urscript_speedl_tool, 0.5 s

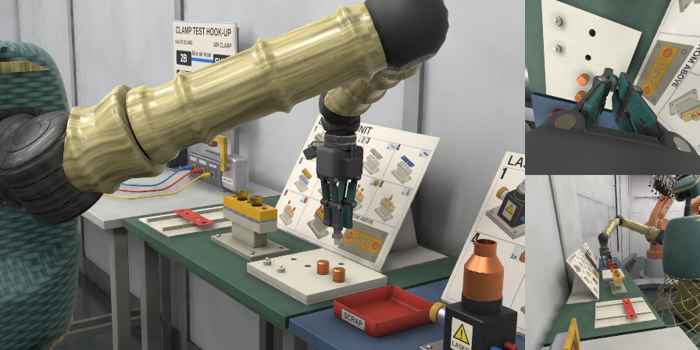R 152 407 1468, -1 100 0, 85 0 53, 11. Camera 520, 0 21 98, 100 0 0

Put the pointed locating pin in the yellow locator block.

speedl(in_tool([0.180, -0.052, -0.104, 0.00, 0.00, 0.00]), a=5)
rq_move(255)
